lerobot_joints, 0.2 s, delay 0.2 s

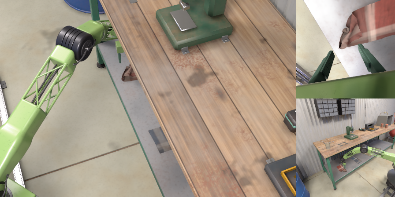R joints -3 68 59 0 53 -43, 1109 48 359, -1 0 -100, 71 -70 0, 71. Torso joints 248. Base. Camera -213 -907 2168, 51 32 -80, 53 -85 0
{"j1.pos": -2.6, "j2.pos": 68.1, "j3.pos": 59.1, "j4.pos": -0.1, "j5.pos": 53.1, "j6.pos": -42.9, "grip.pos": 68, "t1.pos": 247.7, "forward.pos": 0.0, "left.pos": 0.0, "turn_left.pos": 0.0}

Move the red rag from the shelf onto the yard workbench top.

{"j1.pos": -2.4, "j2.pos": 69.8, "j3.pos": 54.4, "j4.pos": 0.2, "j5.pos": 55.8, "j6.pos": -44.8, "grip.pos": 68, "t1.pos": 247.8, "forward.pos": 0.1, "left.pos": 0.0, "turn_left.pos": 0.0}
